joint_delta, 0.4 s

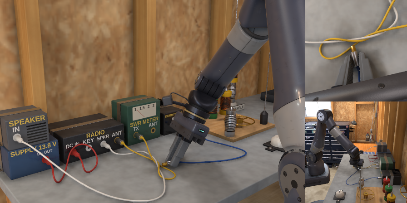R joints 39 29 104 36 54 -114, 416 -151 875, 29 37 -88, 79 -61 0, 14. Torso joints 433. Camera 42 581 1256, 49 -83 -26, -86 -51 0

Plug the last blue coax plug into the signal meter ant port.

R510473497492514539486
